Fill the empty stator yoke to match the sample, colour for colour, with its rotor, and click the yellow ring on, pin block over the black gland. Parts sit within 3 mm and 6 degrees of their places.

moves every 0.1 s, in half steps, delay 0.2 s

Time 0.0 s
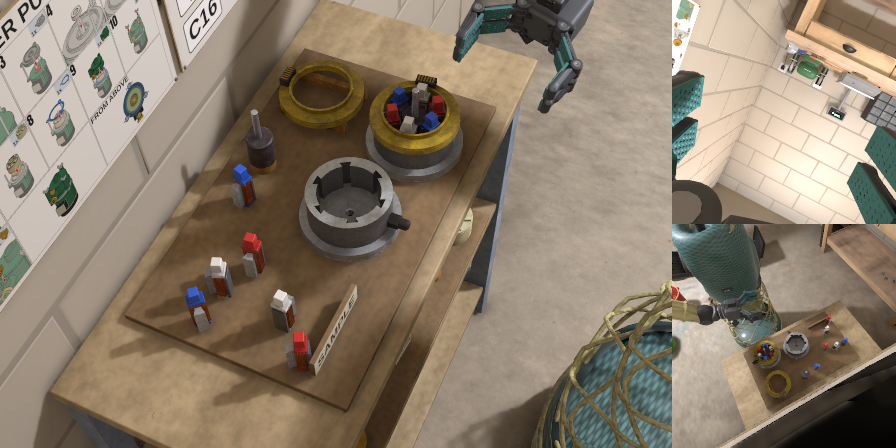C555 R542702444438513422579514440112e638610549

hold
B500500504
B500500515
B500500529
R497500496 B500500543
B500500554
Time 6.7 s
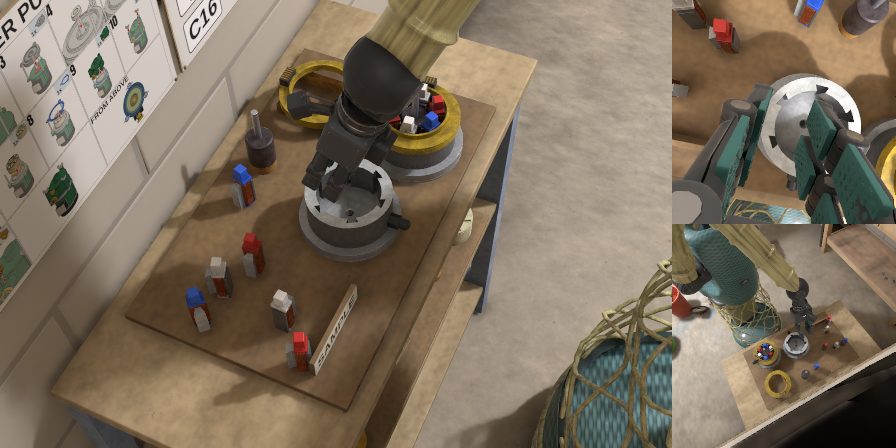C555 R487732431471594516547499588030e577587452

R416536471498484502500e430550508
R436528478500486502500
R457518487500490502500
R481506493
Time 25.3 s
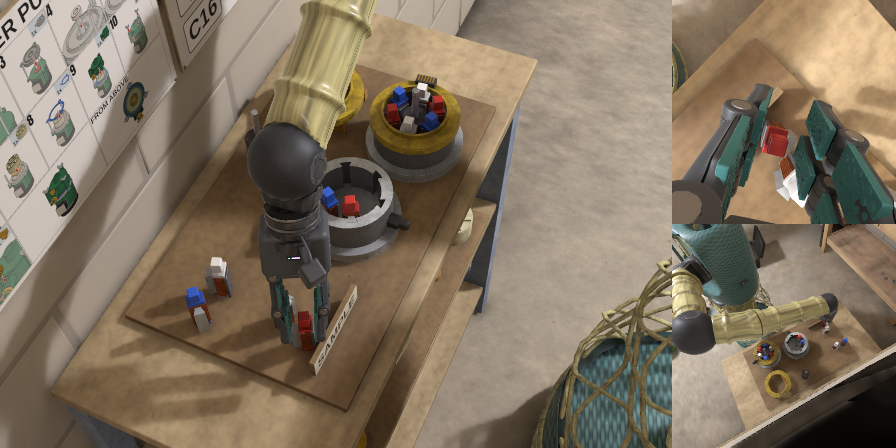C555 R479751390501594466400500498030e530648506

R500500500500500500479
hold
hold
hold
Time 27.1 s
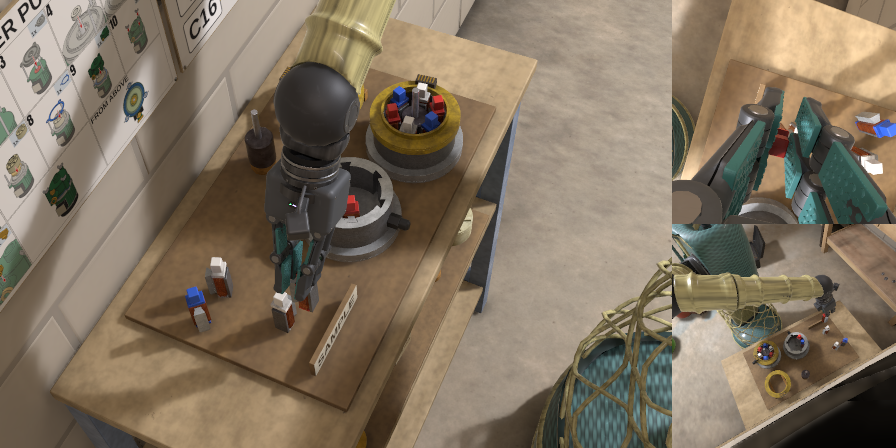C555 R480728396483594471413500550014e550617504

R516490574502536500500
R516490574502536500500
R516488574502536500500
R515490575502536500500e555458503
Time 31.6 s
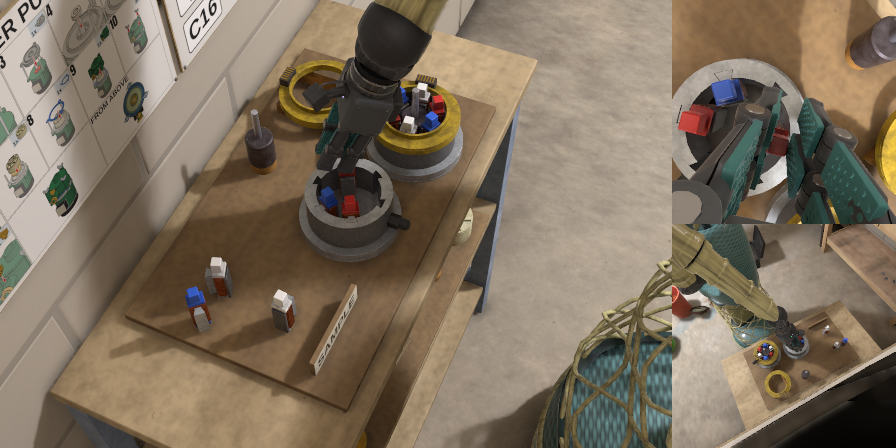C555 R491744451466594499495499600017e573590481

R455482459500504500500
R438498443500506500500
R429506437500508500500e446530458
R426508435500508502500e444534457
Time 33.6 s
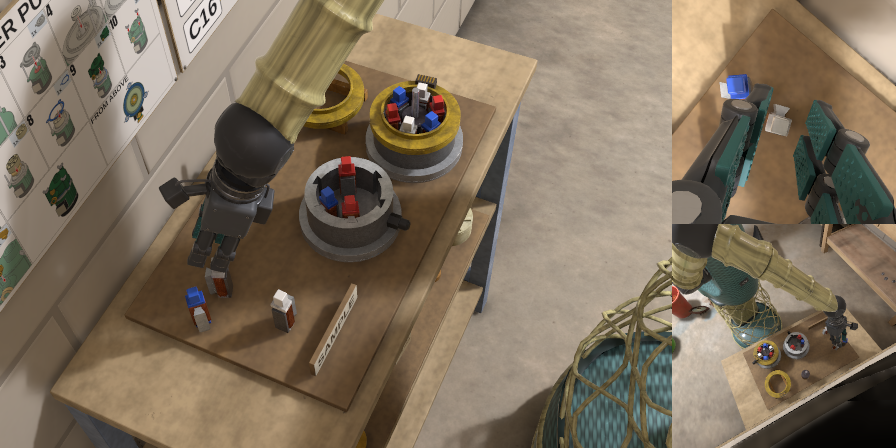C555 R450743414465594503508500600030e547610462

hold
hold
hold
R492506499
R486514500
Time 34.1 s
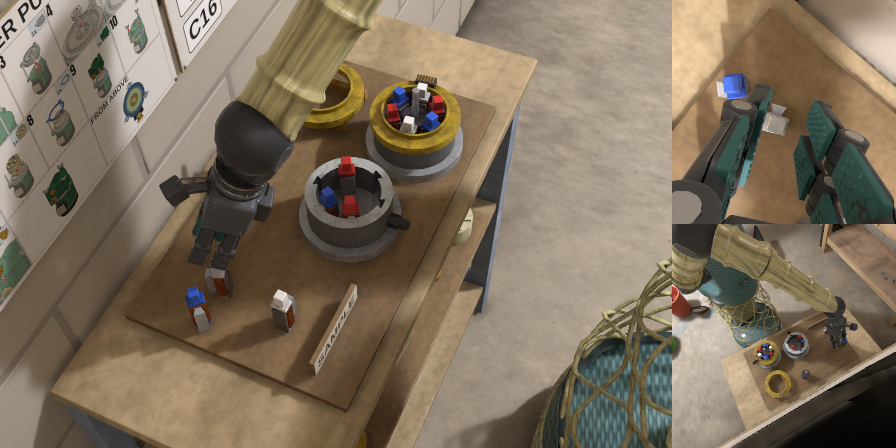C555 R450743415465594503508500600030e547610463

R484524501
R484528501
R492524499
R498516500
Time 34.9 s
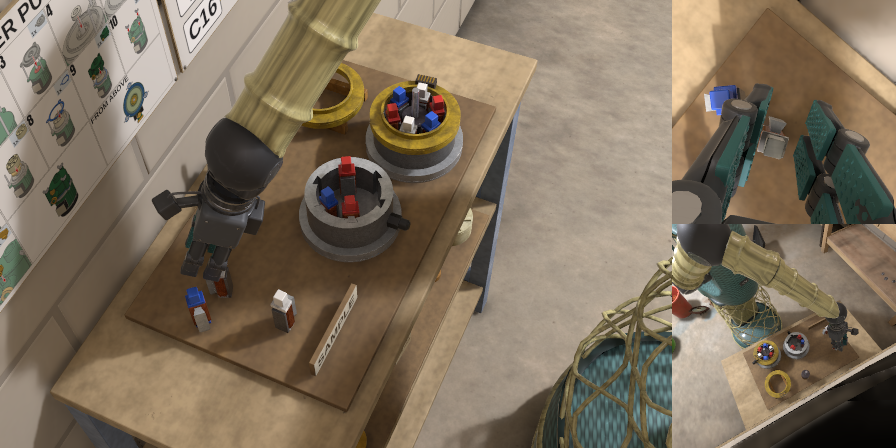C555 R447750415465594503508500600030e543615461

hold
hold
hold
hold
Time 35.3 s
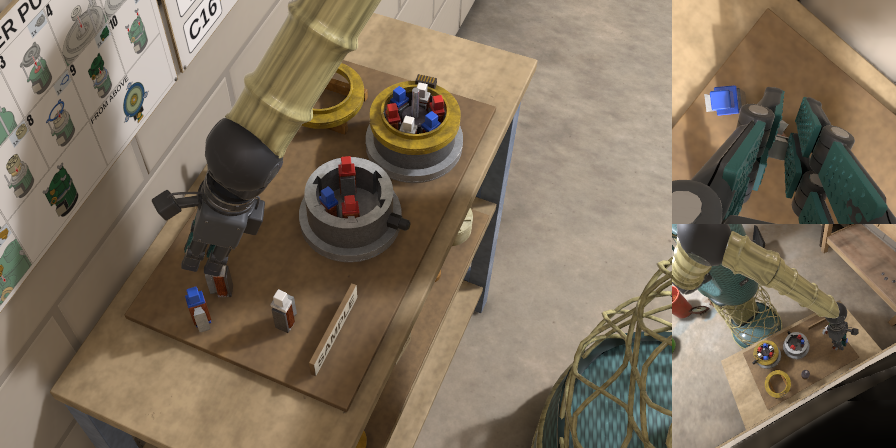C555 R447750415465594503508500600014e543615461

hold
hold
hold
R499498496
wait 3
R502490500500504500500e503498506
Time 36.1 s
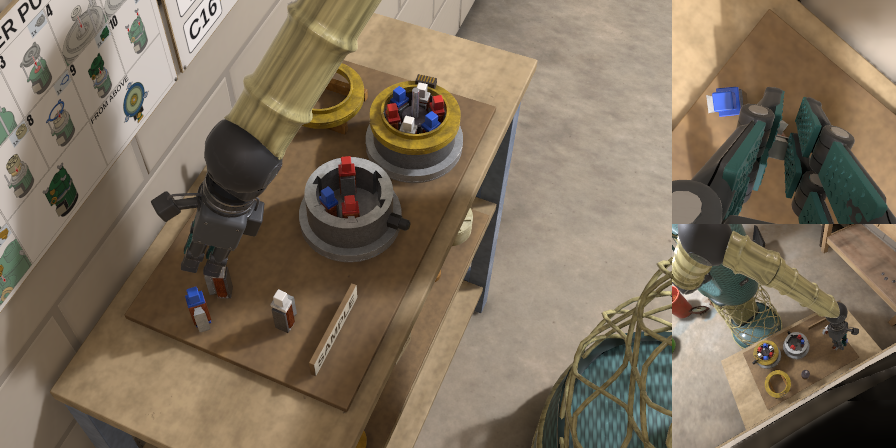C555 R447750415465594503508500600014e543615460

R502476500500506500500
R500448500500510500500
R504424501500514500500
R518420513502516500500
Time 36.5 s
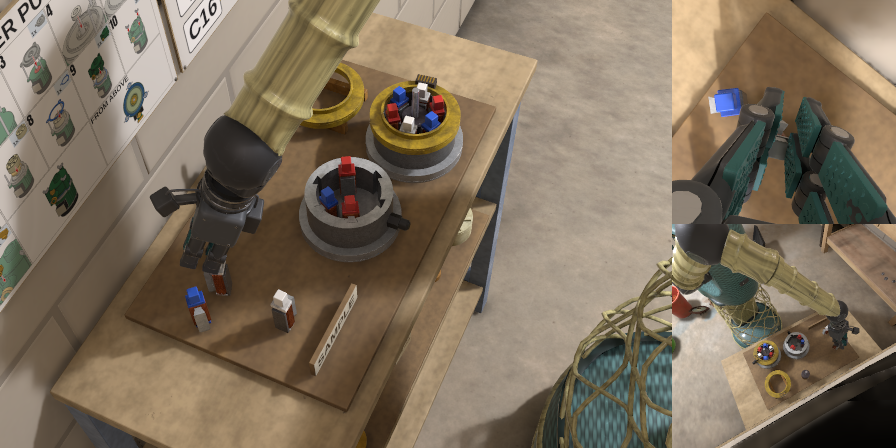C555 R447745415465594505513500599014e545613461

R533430529502516500500e547452514
R553448548502516500500
R571464563500516498500
R580472568500516498500
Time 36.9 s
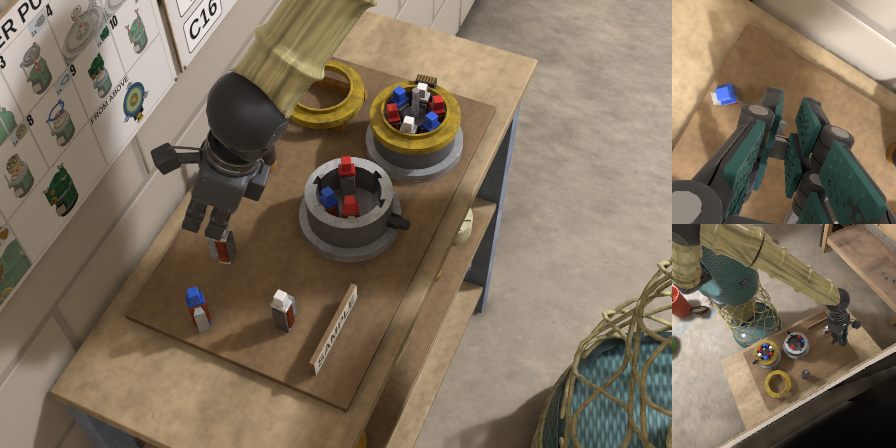C555 R454730421466593510525499597014e556602463

R580474568502516498500
R579478570504516497500e566454519
R579482570502516498500e563460524
R571492563502514498500e553468515
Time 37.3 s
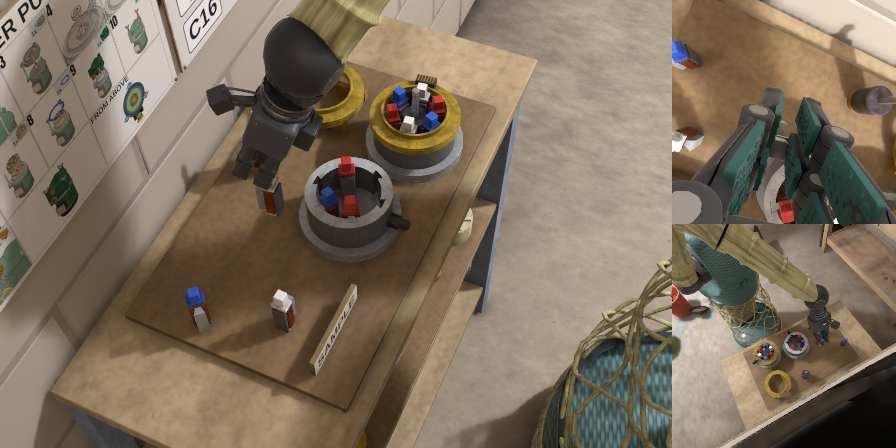C555 R469725434467594513535499594014e567593466

R559504551502512500500e539478504
R536520533502510500500e515492491
R517530515e495502483
R505530505500502498500e485508484
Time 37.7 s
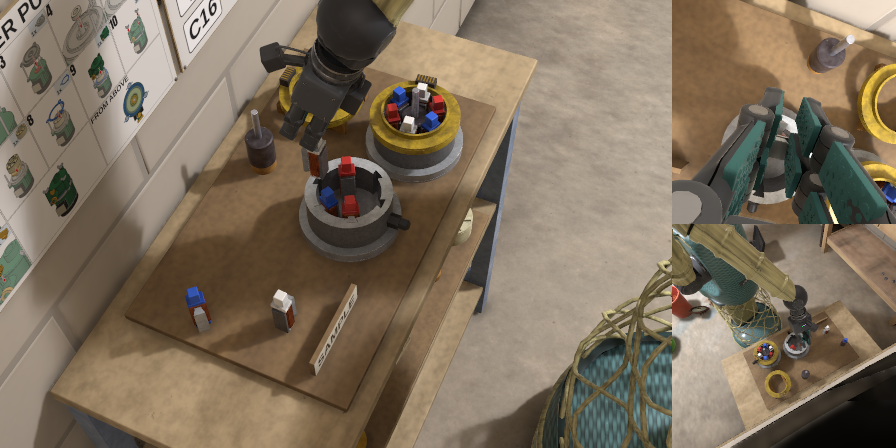C555 R483725447469593518544498590014e580585468

R502522500e488506488
R502510500e493504493
Re498502498
hold
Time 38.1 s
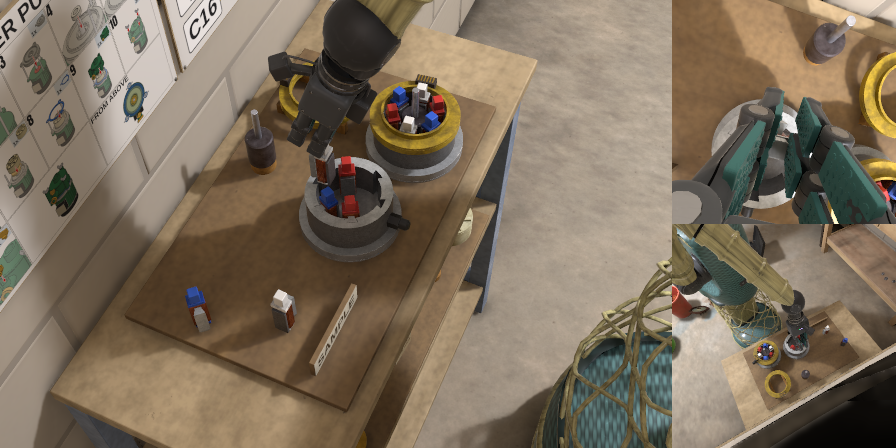C555 R484730447470594518545498589014e577586466

hold
R502502498
R502506498
R500510500
R500514502
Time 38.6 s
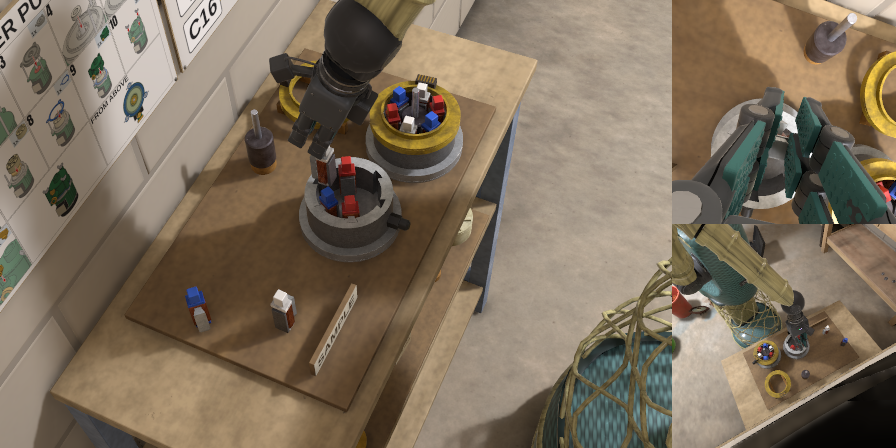C555 R484731447470594518545498589014e577586465

R502518500
R502522500
R500532498
R500542500e474518476
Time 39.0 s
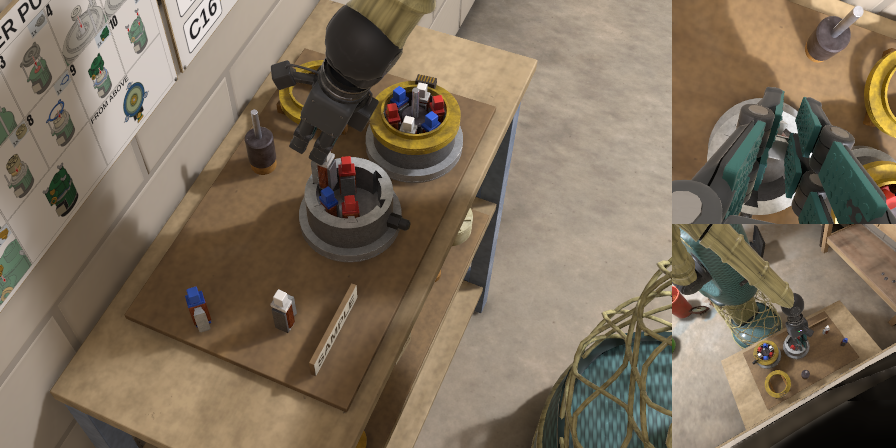C555 R484735448470594518545498589014e575588462

R498544500e473520474
R498538500e478518475
R500524498e483512481
R502514500e490506489
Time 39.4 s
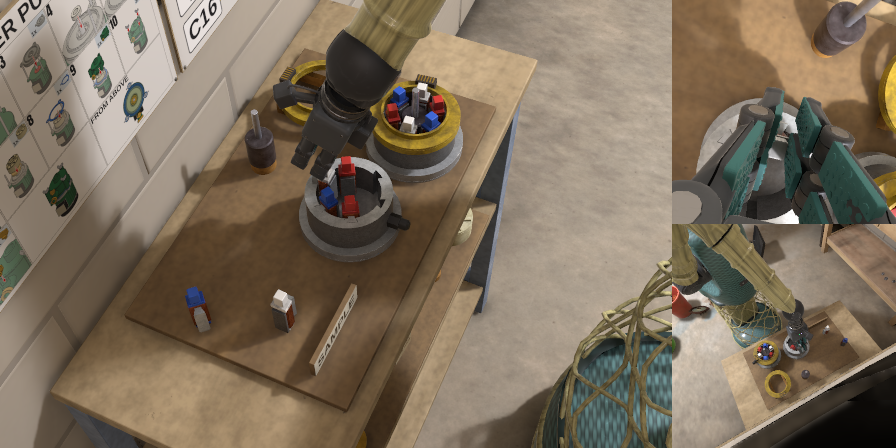C555 R484744448470594518545498589014e569592456

hold
hold
R500502500
hold
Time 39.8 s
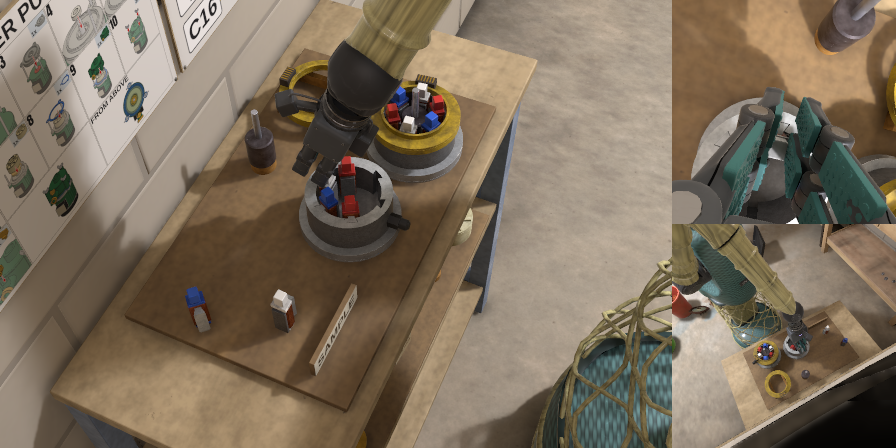C555 R484746448470594518545498589014e568593455

R500502500500500500510
R500502500500500500503
hold
hold
hold
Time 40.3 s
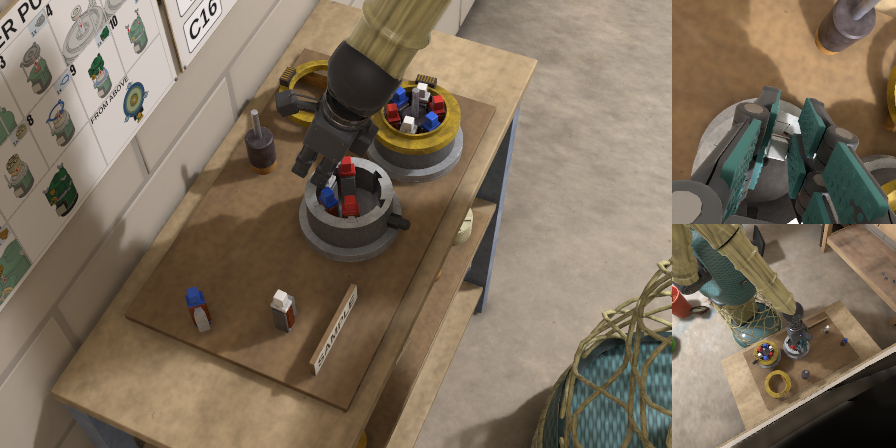C555 R484746448470594518545498589017e568593455

hold
hold
R500490500
R500480498
R497466496500502500500
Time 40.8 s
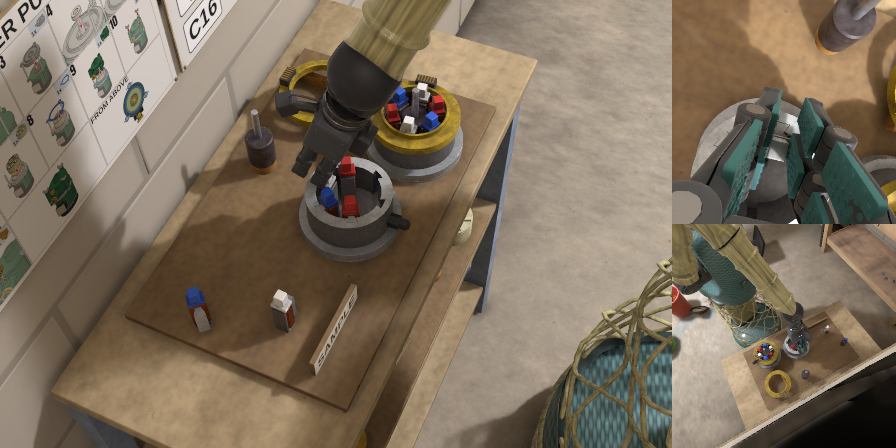C555 R484746448470594518545498589017e568593455

R492458489500506500513
R477468473500514500500
R462484456500522500500e481516473
R448500442500528500500e466530453
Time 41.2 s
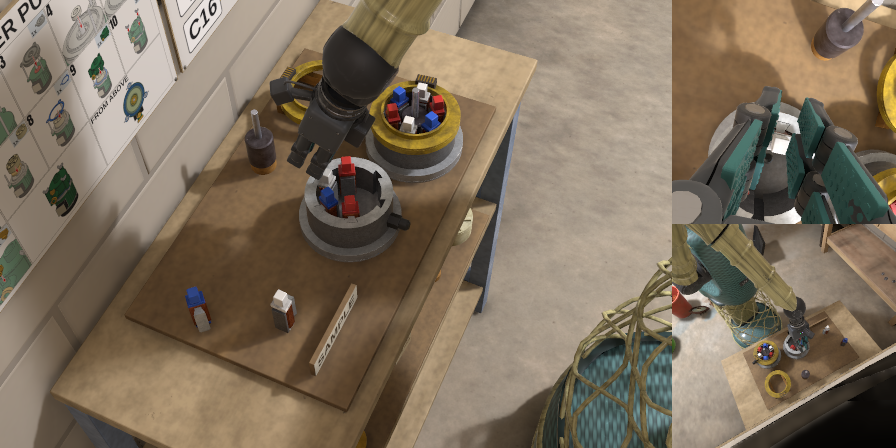C555 R482738445471594519550498587030e571590457

R440508435500532500500e457538438
R440510433500534502500e453544439
R440510431498534502500e449548462
R440512431498534502500e442554483
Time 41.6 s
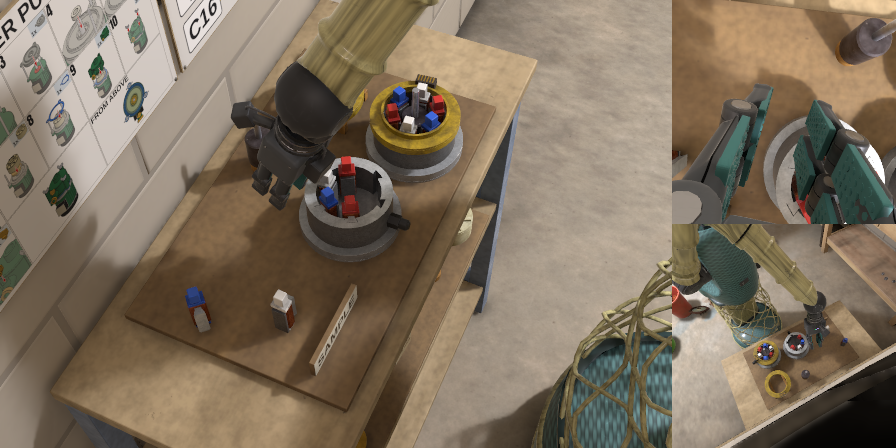C555 R471739433475594525566497575030e565596449

R440510433498534502500e434560503
R440510431500534502500e429568514
R440510433500534502500e432572503
R440512435498532502500e438576494
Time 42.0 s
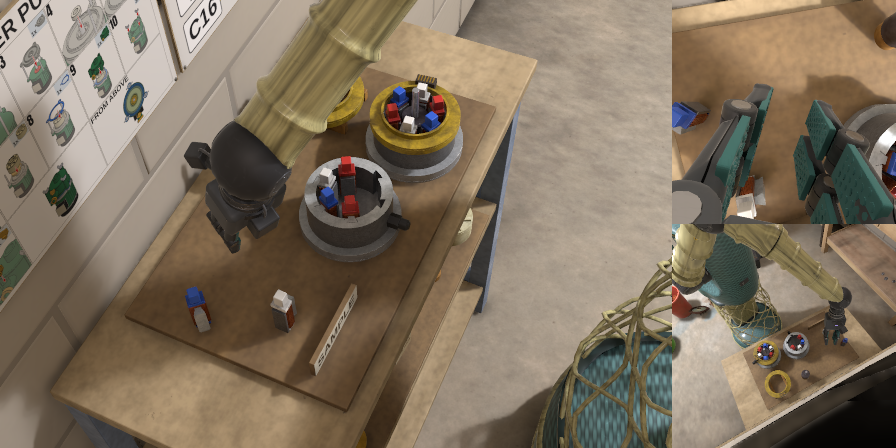C555 R456741416483594531585498552030e548612445

R445510440498530502500e444574493
R460508454500524502500e455564497
R473504470500516502500e473542494
R487502486
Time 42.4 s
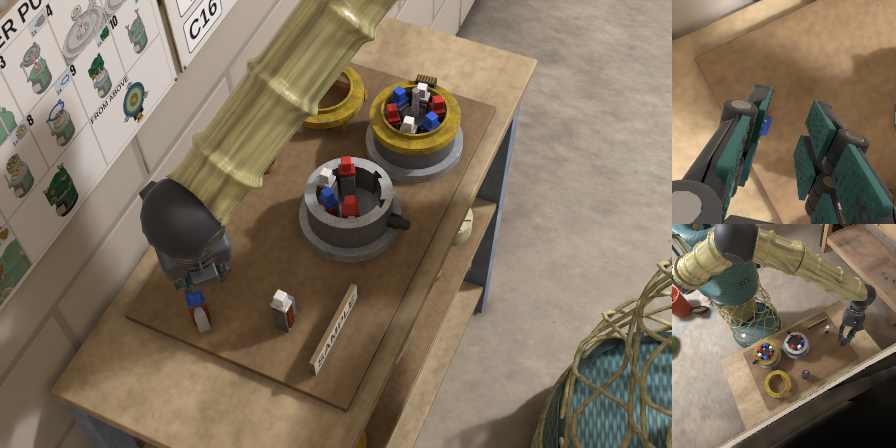C555 R445743404490593534595499531030e535628444

hold
hold
R500500500
hold
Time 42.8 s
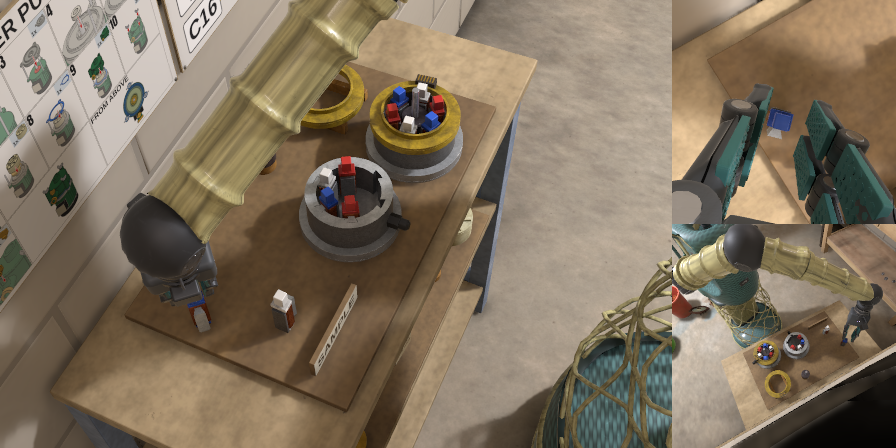C555 R443744402491593534596499528030e534630443

hold
R499506508
R499514516
R497524519
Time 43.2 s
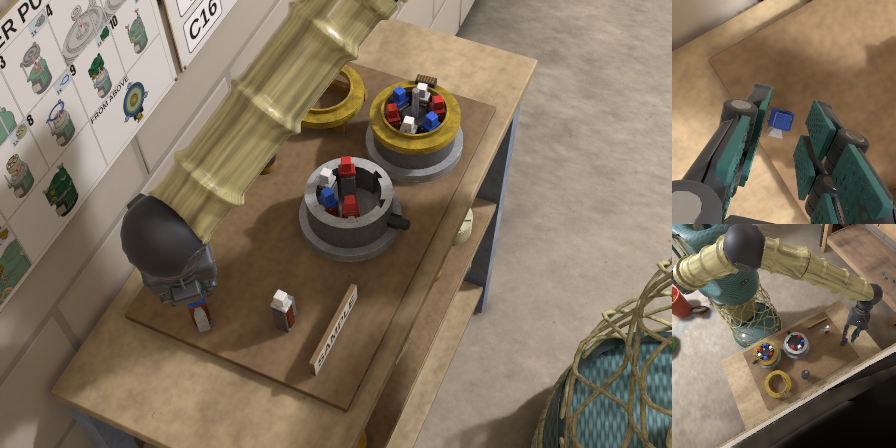C555 R443744402490593534596500529030e534630443

R496528515500498502500
R497524507
R500516502500500500500
R500508500
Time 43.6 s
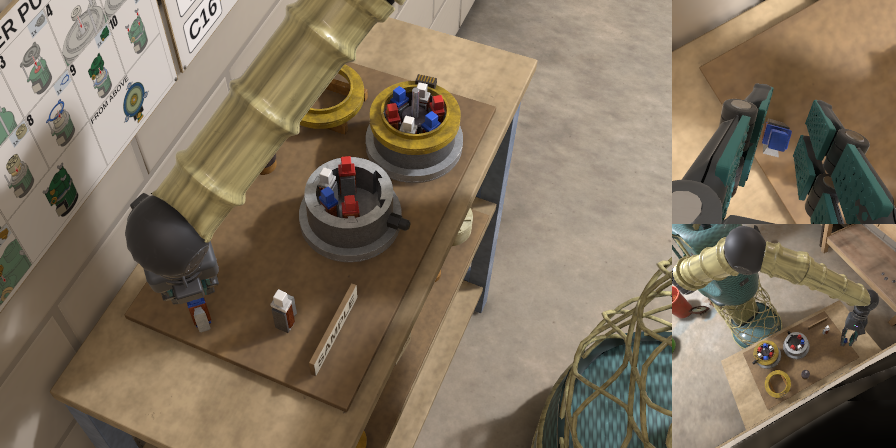C555 R442749405490593534596500529030e533631444

hold
R500500500
R500500500500500500479
hold
hold
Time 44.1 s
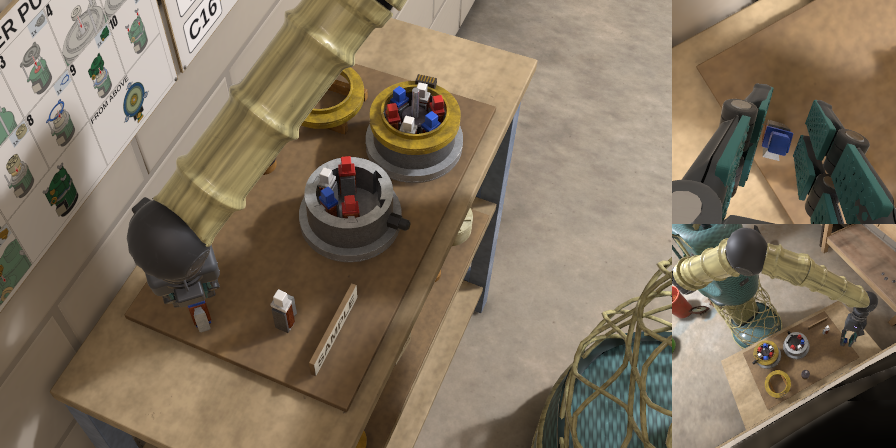C555 R442751405490593534596500529030e532633444

hold
hold
hold
R500494500500494500500
R500488500500486500500
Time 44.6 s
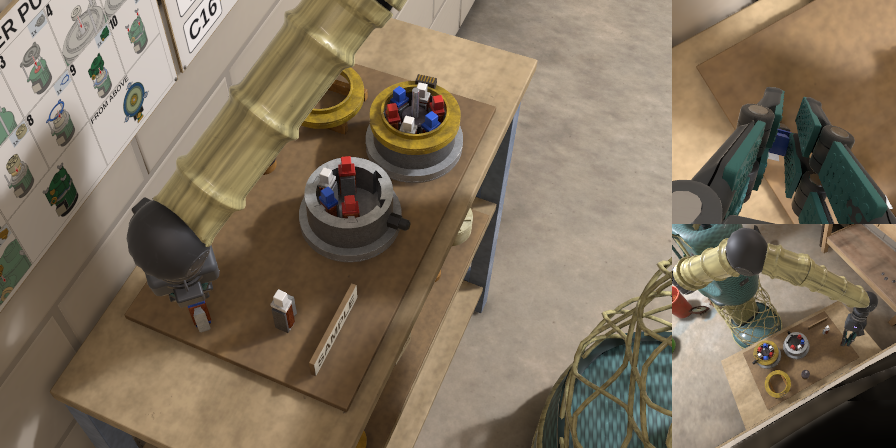C555 R442751405490593534596500529014e532633444

R500476500500476500500e510480521
R502464500500470500500e513472528
R504452499500466500500e518464534
R507444503500464500500e523460539
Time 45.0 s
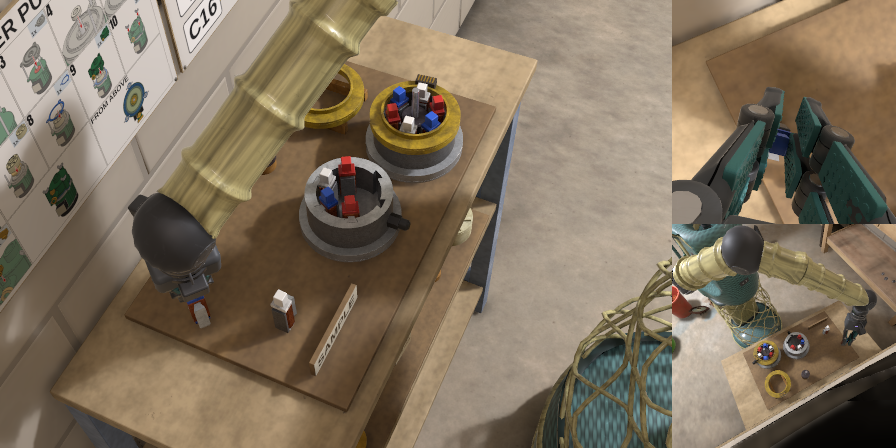C555 R442747405485593533591500542014e533630446

R518452511500464500500
R530462523500464500500
R541470530500464498500
R548476533500464498500e534456567
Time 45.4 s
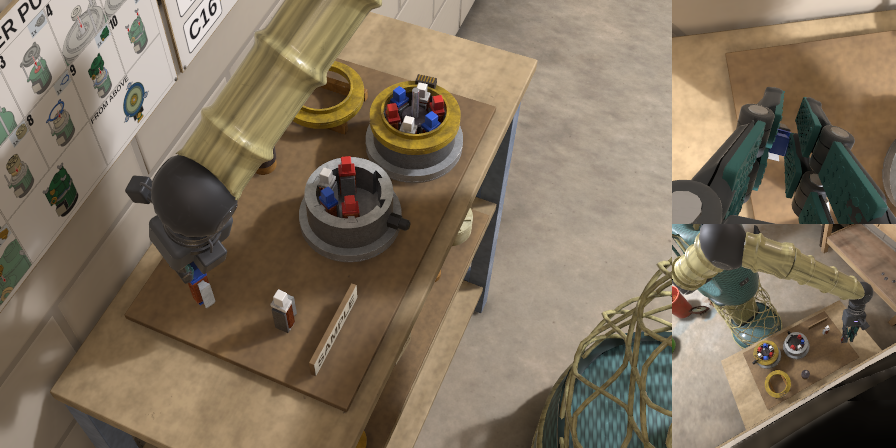C555 R446736408475593527574500567014e540619457

R550480534500464500500e534460571
R550480534500464500500
R550480534500464498500
R548478535500464498500
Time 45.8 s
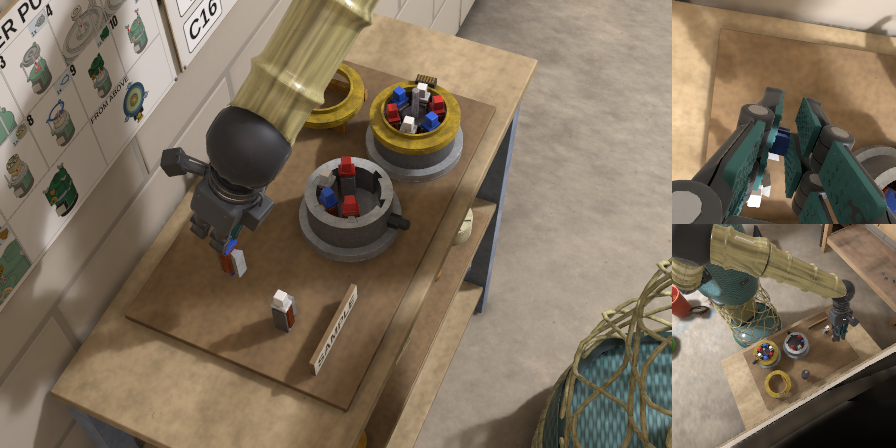C555 R457732415469593519553501585014e548609471

R548480535500464498500
R548480535500464500500e536484581
R550480534500464500500e536488583
R550478534500464498500e539492585
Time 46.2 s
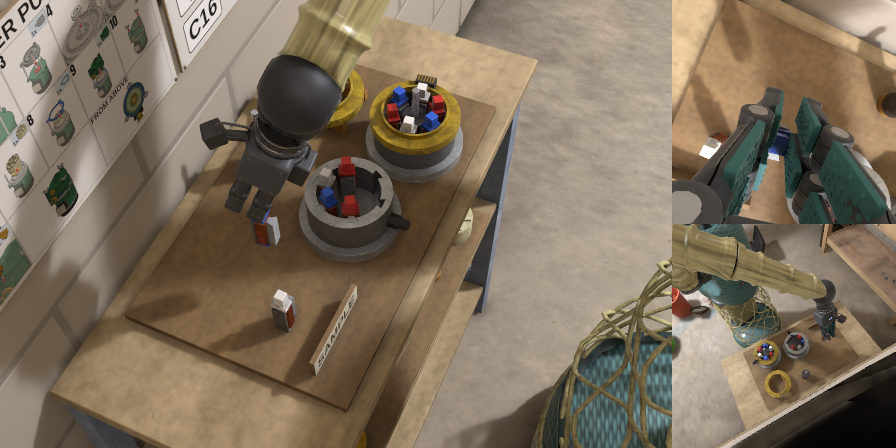C555 R467727423465593509527501596014e557604488

R550482534502464498500e537498585
R550486534500466500500e537504587
R551490536500464500500
R551496536500464498500
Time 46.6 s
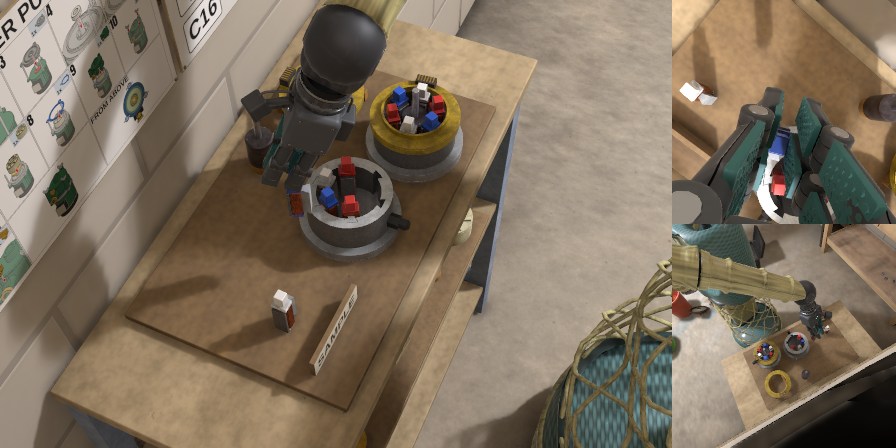C555 R478724430464593500500500600014e565603506

R551498536500464498500
R550500534500464500500e537526587
R552500534500464500500e537532587
R548500533500464498500e534536583
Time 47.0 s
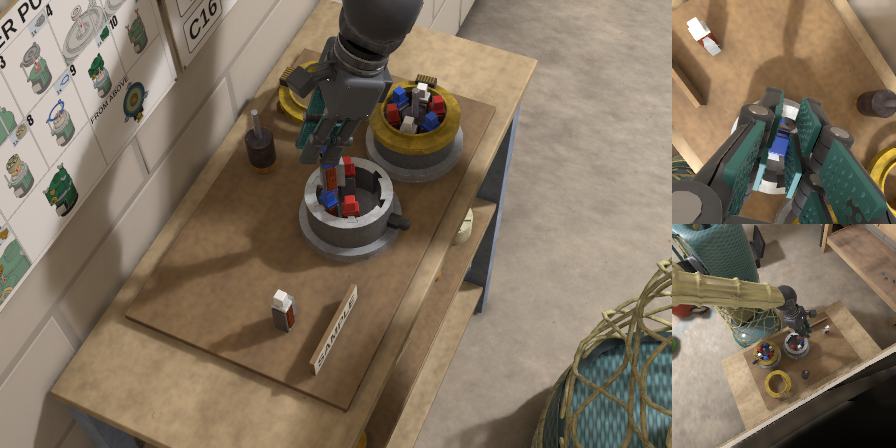C555 R490723438465593489472501596014e574607525

R539502528502468498500e526538573
R532510521502472500500
R520522513500480500500
R509530507500490500500
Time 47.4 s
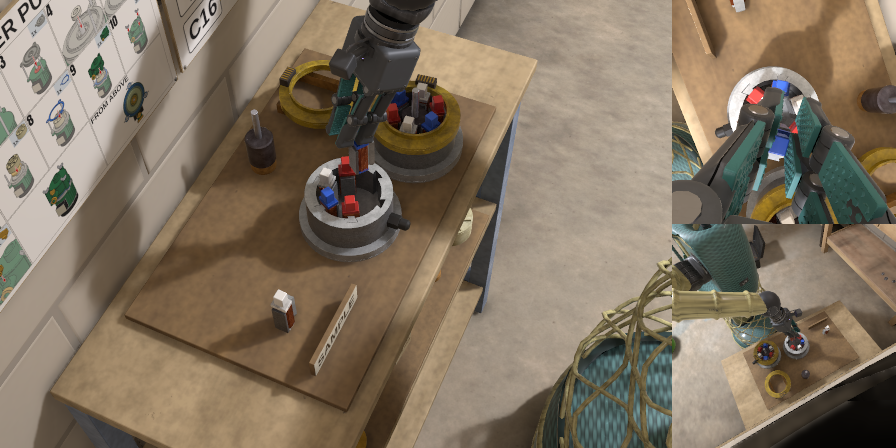C555 R499724445469593482450500586014e580614541

R502528502
R502520498
hold
R500502500
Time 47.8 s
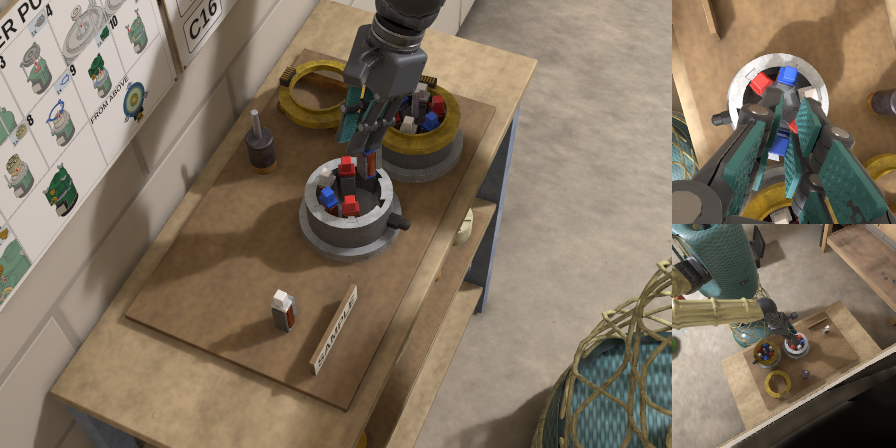C555 R500729446470593480446500584014e579616543

hold
hold
R500502498500498500500
R500506498
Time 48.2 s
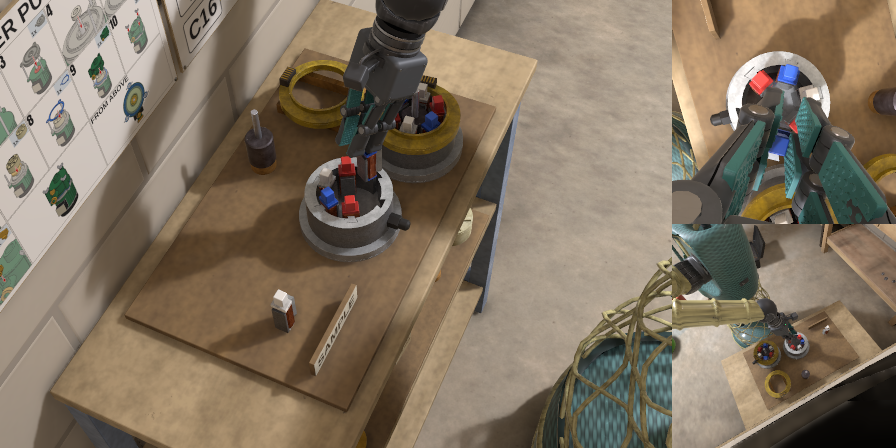C555 R500730446470593480446500584014e578616542

R500510498
R502514498
R502518500e490508500
R500522502
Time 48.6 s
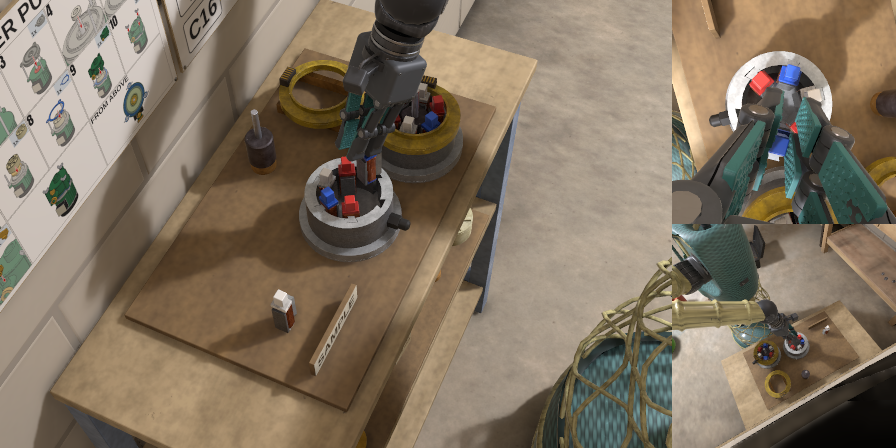C555 R500732445470593480445501584014e577617542

R500532502
R502542500
R502544498e476512490
R500538500
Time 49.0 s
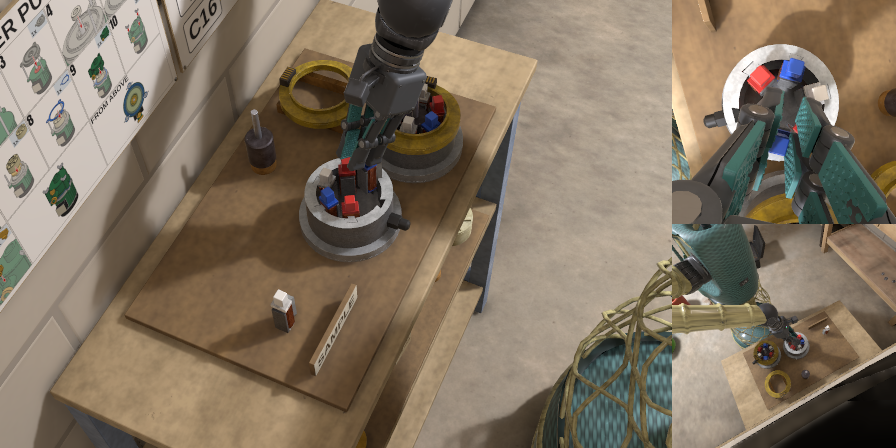C555 R500740446470593480445500584014e573619540

R502526500
R502514500
R500504498
R500502498
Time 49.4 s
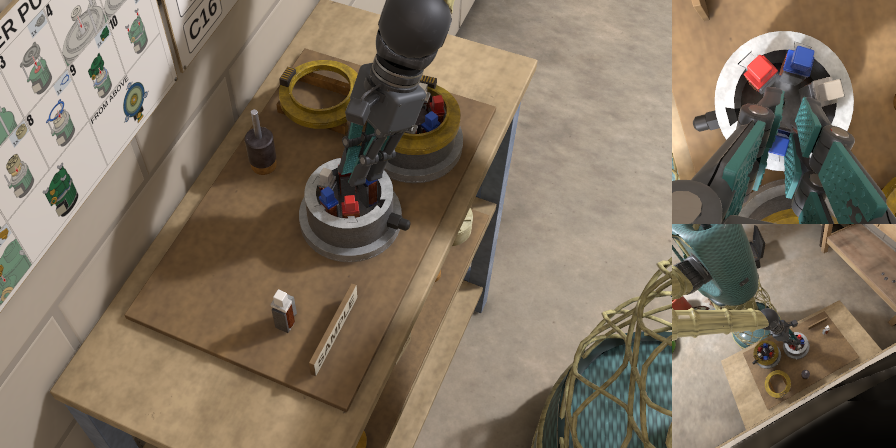C555 R500746446470593480445500584014e570621539

hold
hold
R500502500500500500510
R500502500500500500503
hold
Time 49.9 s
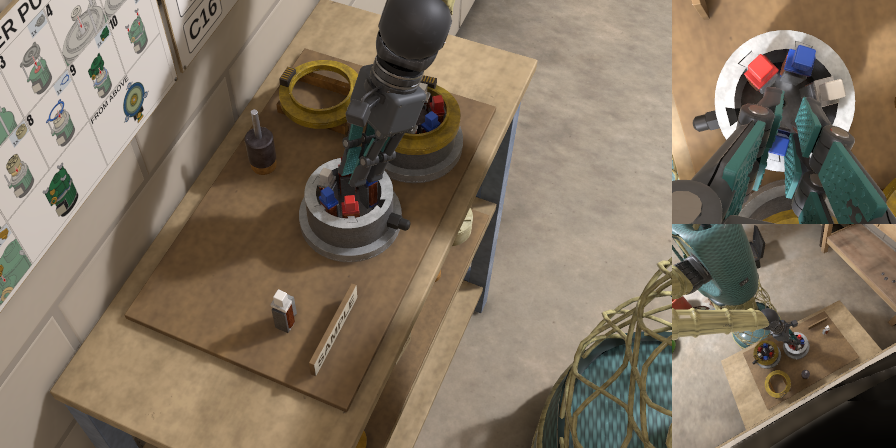C555 R500746446470593480445500584014e570620539

hold
hold
hold
hold
